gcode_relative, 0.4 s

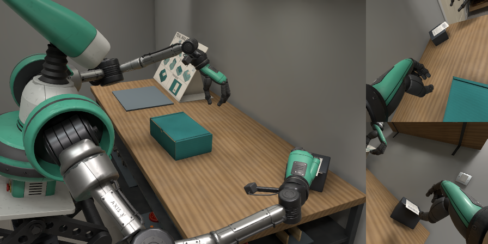R 662 -333 917, 69 49 -53, 40 35 85, 31, tips 15 14 124, 16 78 126, 6 43 74, -10 40 66, -22 39 60. L 647 98 958, 0 -1 -100, -71 70 0, 21, tips 15 -28 125, 21 -64 126, 4 -65 125, -13 -66 121, -27 -68 109. Base. Camera -34 -966 1452, 42 81 -42, 89 -45 1

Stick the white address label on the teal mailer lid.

T1 G91 G1 X4.4 Y-0.9 Z-10.7 A2.0 B0.0 C-1.0 S31.7
